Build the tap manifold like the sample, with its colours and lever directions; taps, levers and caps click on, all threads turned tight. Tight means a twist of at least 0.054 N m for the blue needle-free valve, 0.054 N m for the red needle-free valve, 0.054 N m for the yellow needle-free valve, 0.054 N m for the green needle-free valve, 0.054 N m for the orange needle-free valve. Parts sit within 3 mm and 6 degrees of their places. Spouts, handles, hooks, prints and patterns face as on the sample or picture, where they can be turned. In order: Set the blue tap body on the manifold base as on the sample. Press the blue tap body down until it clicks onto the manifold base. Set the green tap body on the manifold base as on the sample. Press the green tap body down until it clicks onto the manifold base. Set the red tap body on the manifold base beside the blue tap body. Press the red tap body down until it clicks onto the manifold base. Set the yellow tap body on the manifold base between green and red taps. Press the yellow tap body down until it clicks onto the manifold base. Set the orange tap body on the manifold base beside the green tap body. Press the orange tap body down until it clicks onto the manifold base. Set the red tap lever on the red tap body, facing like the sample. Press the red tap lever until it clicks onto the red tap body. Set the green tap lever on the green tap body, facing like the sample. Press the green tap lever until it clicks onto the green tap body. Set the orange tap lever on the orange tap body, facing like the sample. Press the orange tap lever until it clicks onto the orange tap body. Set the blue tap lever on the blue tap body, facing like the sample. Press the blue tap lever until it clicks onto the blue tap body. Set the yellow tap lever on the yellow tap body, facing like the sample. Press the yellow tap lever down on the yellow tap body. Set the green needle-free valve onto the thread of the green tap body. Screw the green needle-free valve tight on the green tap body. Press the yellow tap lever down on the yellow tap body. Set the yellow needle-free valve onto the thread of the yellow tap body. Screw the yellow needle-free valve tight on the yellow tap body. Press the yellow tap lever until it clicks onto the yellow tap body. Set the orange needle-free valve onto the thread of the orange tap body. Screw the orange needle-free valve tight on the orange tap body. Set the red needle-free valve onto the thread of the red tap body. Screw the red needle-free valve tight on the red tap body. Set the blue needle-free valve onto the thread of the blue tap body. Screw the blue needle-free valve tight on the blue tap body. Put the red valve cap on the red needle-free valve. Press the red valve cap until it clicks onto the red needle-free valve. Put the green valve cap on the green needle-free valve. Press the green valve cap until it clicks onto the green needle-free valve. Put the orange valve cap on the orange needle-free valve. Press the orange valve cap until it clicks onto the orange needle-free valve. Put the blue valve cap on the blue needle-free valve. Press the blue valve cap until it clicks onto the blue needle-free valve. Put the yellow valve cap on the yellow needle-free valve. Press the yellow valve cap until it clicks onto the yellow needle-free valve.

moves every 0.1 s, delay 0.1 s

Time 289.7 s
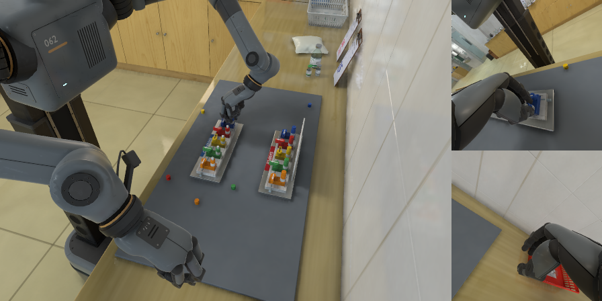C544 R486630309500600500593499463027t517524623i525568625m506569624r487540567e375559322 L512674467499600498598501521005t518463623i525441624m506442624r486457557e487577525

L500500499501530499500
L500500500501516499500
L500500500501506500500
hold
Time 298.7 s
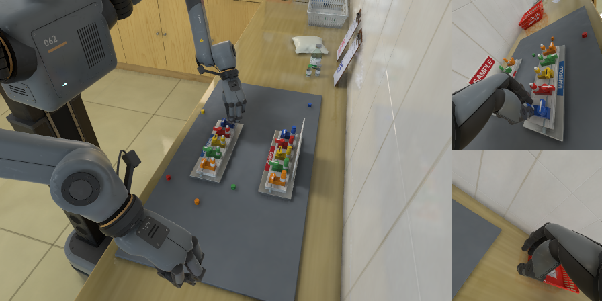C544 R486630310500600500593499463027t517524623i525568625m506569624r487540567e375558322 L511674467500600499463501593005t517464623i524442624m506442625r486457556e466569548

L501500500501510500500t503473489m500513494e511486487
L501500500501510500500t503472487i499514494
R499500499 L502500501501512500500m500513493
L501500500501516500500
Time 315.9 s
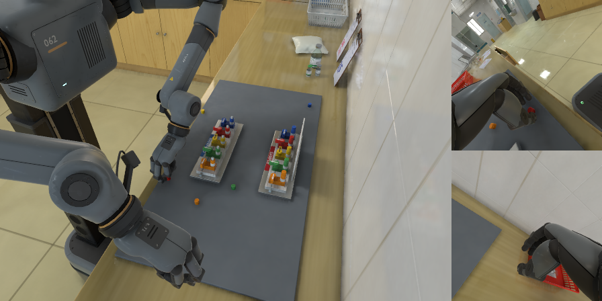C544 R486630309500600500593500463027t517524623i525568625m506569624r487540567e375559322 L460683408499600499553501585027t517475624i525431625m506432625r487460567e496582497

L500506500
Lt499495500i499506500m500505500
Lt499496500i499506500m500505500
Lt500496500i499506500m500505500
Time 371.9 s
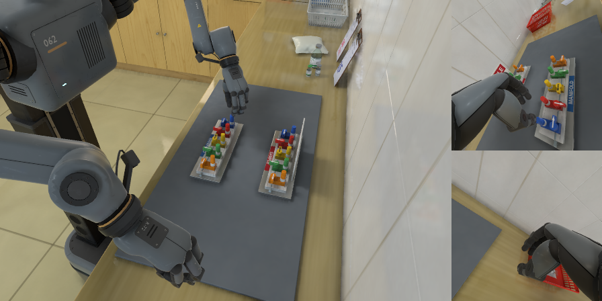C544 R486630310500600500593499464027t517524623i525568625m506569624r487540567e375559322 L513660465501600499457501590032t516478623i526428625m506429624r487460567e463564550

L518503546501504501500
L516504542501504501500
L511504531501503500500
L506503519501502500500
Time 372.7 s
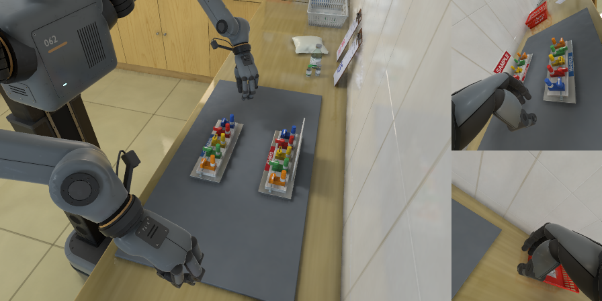C544 R486630309500600500593500463027t517524623i525568625m506569624r487540567e375559322 L522661487500600500462500593031t517477623i526430624m506429624r487460567e456562553

hold
L499500501
hold
hold
L499501500
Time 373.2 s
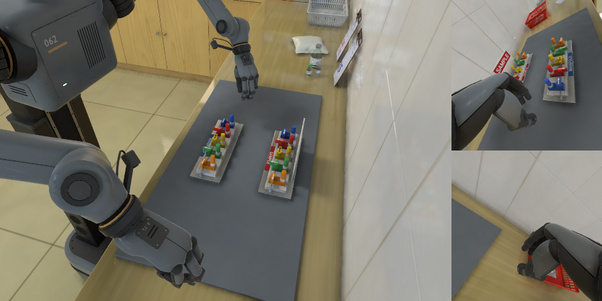C544 R486630309500600500593500463027t517524623i525568625m506569624r487540567e375559322 L522661487500600500462500593031t517477623i526430624m506429624r487460567e455562553

hold
L500500500
hold
hold
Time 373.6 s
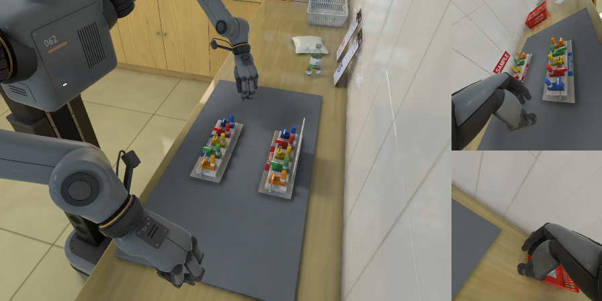C544 R486630309500600500593500463027t517524623i525568625m506569624r487540567e375559322 L522662487500600500462500593031t517477623i526430624m506429624r487460567e455563553

hold
hold
hold
hold
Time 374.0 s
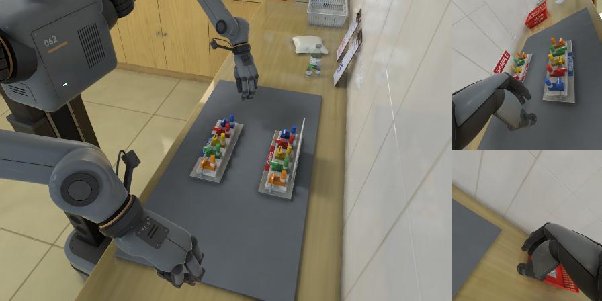C544 R486630309500600500593500463027t517524623i525568625m506569624r487540567e375559322 L522662487500600500462500593031t517477623i526430624m506429624r487460567e455563553

hold
hold
hold
hold
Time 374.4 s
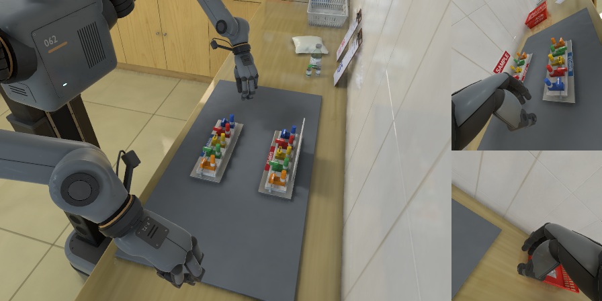C544 R486630309500600500593500463027t517524623i525568625m506569624r487540567e375559322 L522662487500600500462500593031t517477623i526430624m506429624r487460567e455563553

done
